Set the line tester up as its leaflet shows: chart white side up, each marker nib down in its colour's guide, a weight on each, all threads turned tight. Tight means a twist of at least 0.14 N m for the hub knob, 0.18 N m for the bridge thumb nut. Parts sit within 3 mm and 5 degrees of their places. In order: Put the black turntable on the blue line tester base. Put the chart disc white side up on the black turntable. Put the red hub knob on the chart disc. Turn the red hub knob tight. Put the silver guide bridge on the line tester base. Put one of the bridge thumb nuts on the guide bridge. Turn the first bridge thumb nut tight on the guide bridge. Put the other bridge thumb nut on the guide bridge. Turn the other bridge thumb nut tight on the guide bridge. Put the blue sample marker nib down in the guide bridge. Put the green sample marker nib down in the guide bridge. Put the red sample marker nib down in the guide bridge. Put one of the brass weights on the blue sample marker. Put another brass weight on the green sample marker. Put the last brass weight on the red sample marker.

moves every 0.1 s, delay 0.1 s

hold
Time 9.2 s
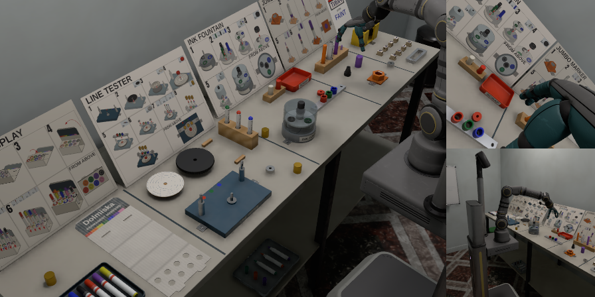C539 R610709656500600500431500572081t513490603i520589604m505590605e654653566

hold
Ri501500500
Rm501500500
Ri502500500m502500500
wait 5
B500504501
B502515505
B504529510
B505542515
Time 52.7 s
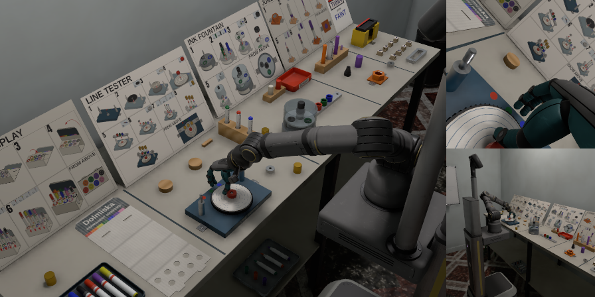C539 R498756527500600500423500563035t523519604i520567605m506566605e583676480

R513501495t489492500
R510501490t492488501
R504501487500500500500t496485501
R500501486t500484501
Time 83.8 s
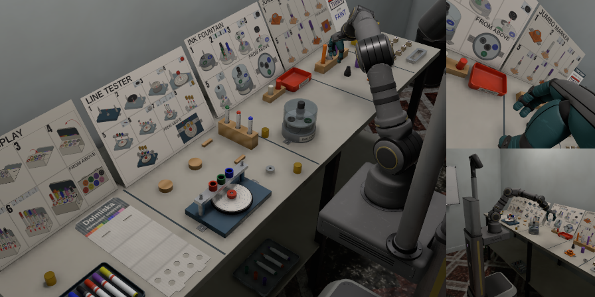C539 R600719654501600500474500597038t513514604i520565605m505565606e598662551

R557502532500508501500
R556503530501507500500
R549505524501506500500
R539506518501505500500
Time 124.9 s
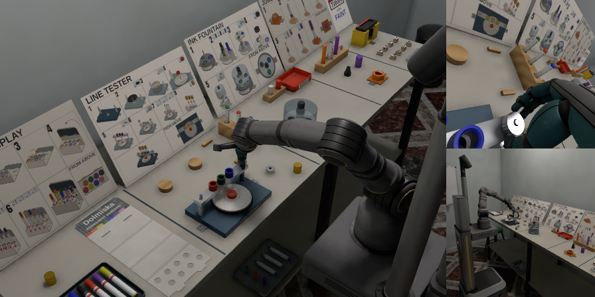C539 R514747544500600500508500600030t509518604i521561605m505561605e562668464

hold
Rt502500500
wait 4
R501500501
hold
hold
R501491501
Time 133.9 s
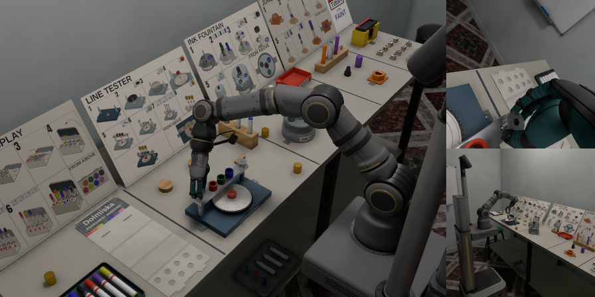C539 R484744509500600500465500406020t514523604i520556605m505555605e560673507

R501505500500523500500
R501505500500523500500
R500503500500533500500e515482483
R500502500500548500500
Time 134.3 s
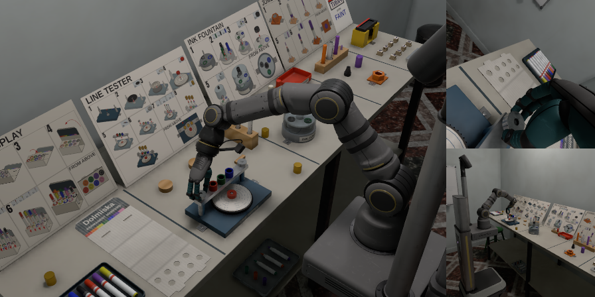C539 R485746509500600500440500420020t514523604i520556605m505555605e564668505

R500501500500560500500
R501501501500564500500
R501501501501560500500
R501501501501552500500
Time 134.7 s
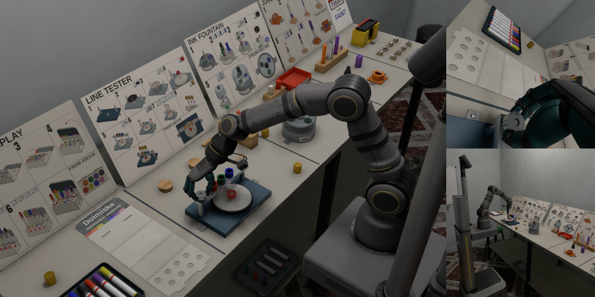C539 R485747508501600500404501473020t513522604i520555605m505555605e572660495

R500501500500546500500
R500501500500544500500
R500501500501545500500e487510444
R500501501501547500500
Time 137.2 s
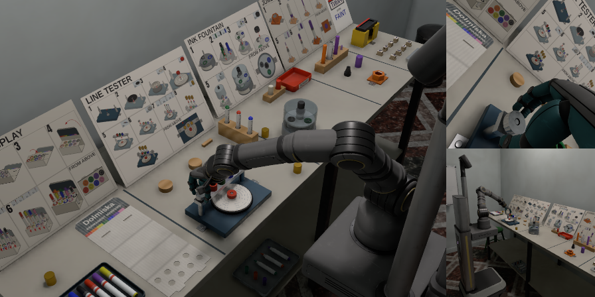C539 R485747508501600500433501574037t512514604i520564605m505564605e568665462

R485498507500495501500
R486499502
R487499501t501505500
R487500503t502509500
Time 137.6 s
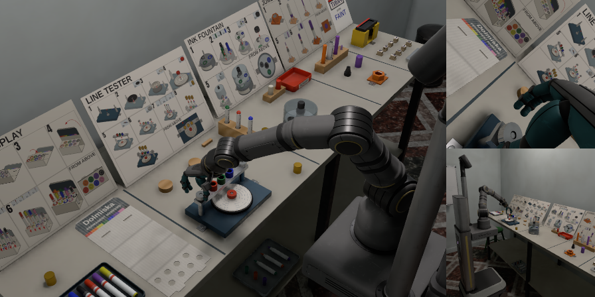C539 R481747510500600501422500563049t511505604i520566605m505566605e566663469

R488500508t503511500
R491500513t501513500
R497500516t498514500
R502499517t495512499
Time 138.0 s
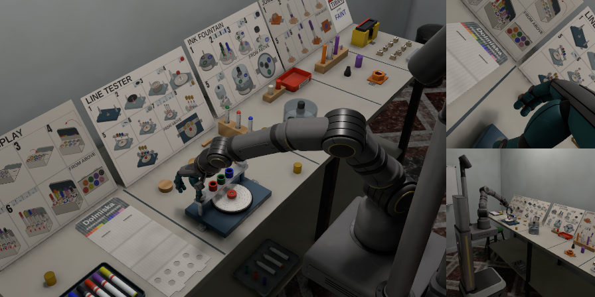C539 R476747511500600500422500563046t518508604i520566605m505566605e563665469

R508500514
R512500511t491503499
R514501505t493498500
R514501500t494494501
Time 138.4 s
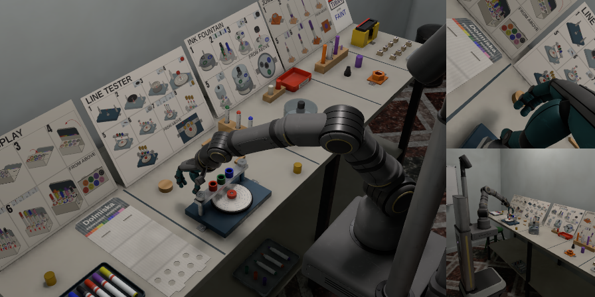C539 R477746516500600500422500563031t515522603i520566605m505566605e564665472

R512501494t497492501
R509501491t499489501
R504500488t501487501
R499500487t504487501
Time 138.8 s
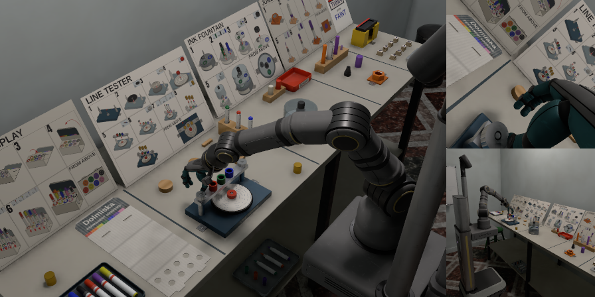C539 R482747515500600500422500563033t507520603i520566605m505566605e567663471

R494500488t505490501
R489500490t508494501
R487500495t509499501
R486500501t509504501
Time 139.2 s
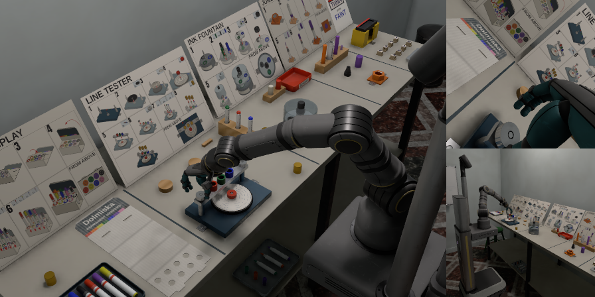C539 R481747511500600500422500563050t507504604i520566605m505566605e566663469

R489500508t506507501
R492500512t503510500
R498500515t500510500
R502500515t497509500
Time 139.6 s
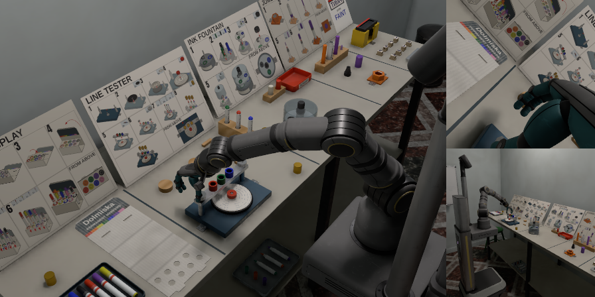C539 R476747511500600500422500563048t519506605i520566605m505566605e563665470

R507499513t496508500
R511500512
R515500508t491503500
R516501502t489498500
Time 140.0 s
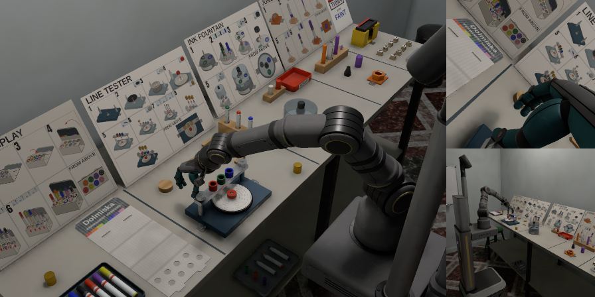C539 R477747515500600500423499563036t524518604i520566605m505566605e563665472

R514501495t488493500
R511501490t487488500
R505501486t491484501
R501501485t496482501
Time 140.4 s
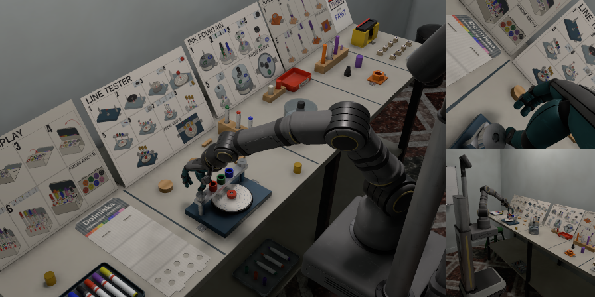C539 R481747515500600500423500563029t510525602i520566605m505566605e566663471

R498501489t500485501
R498500494t504490501
Rt507495501
Rt508499501
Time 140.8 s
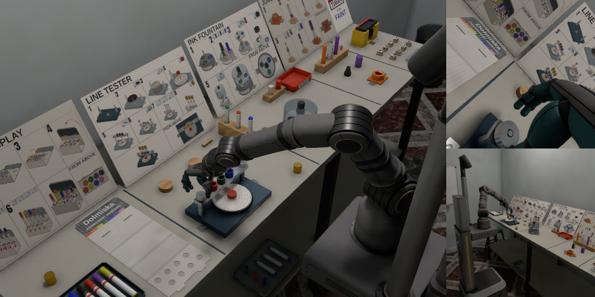C539 R481747511500600500422500563048t504506603i520566605m505566605e567663469

Rt508502501
Rt506504501
R499500500t505506501
R494500498t504507500
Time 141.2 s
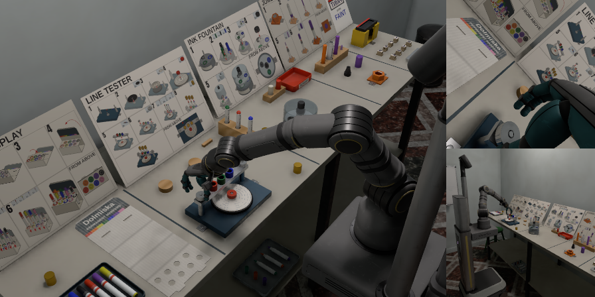C539 R481747511500600500422500563049t512505604i520566605m505566605e567663469

R490500497t503508500
R487500500t503509500
R488500505t502511500
R490500510t500512499
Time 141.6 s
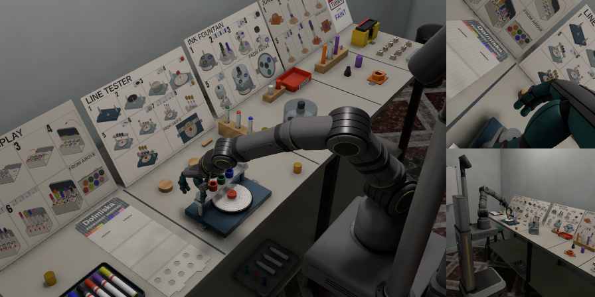C539 R479747510500600500422500563048t515505605i520566605m505566605e565664469

R494500513t498512499
R499500515t496510499
R504500515t494506499
R509500513t492502500
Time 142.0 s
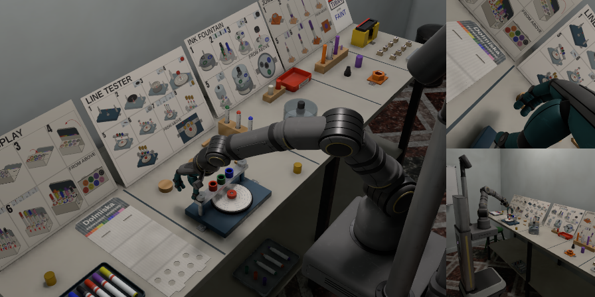C539 R476747513500600500423500563037t519517604i520566605m505566605e563666470

R513501509t491498500
R515501503t492495501
R514501498t494492501
R511501492t496490501
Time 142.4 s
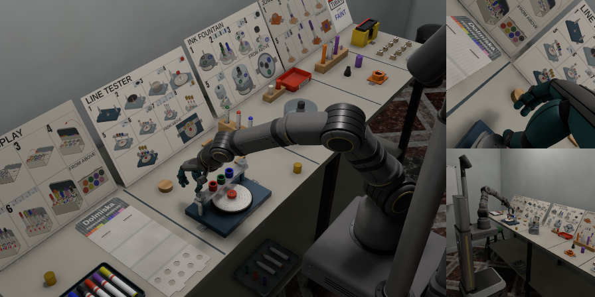C539 R479747516500600500423500563032t512522603i520566605m505566605e564664472

R507501489t499488501
R502501486t502488501
R497500487t505489501
R492500488t508493500
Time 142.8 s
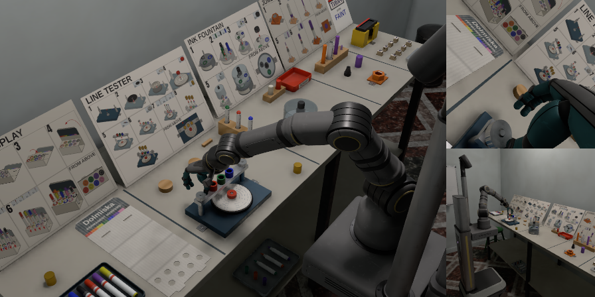C539 R482747513500600500422500563040t505513604i520566605m505566605e567663471

R488500492t510497500e492507492
R487500497t510502501
R487500504t509506501
R489500509t505509500
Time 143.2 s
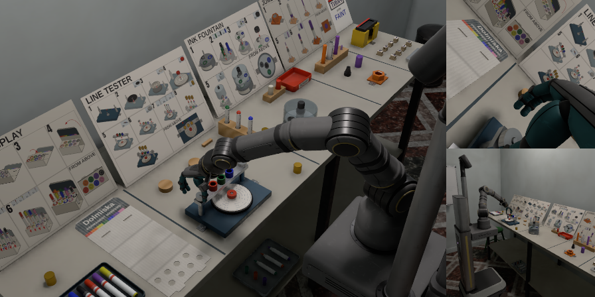C539 R479747510500600500422500563051t512502604i520566605m505566605e565664468

R493500513t502509500
R498500515t498509500
R504500516t497508500
R510500515t495507500
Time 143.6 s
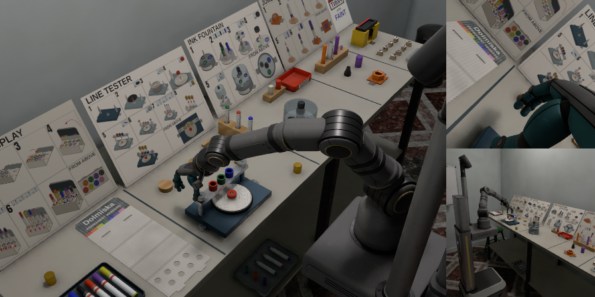C539 R475747513500600500422500563045t521509604i520566605m505566605e562666470

R513498512t491503500i500496500m500496500
R511492507t491500500i500498500m500499500
R510488497t493504500i500494500m500495500
R512487484t498512497i499492499m500493498
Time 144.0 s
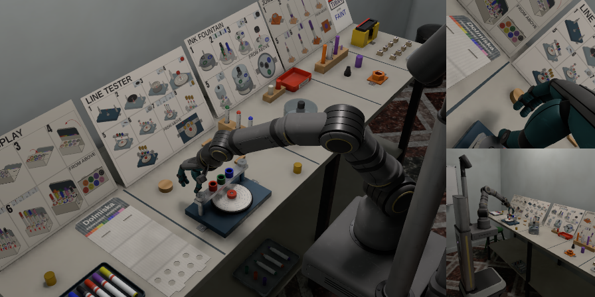C539 R478746517500600500423500563033t516519604i520564605m505564605e564664472

R516492477t500512498i499493499m500493499
R516500477t499494501i500502501m500501501
R512508484t499491502i501502501m501501502
R506513493
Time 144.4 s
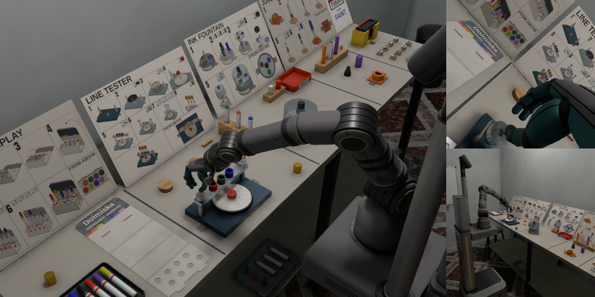C539 R483743510499600500422499563018t514527603i519558605m505559604e570661469

R502513499
Rt500499500
hold
hold
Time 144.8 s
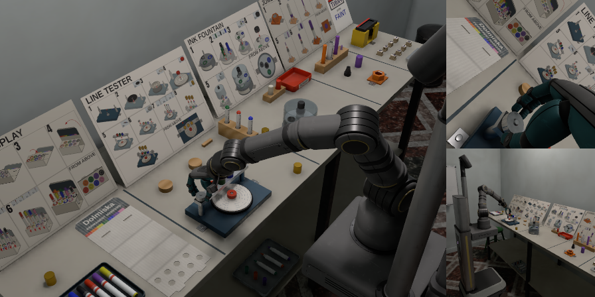C539 R485747508500600500422500563029t512518604i520560605m506560606e570662467

Rt500505500i500494500m500494500
hold
Ri500494500m500494500
Ri499497499m499497498
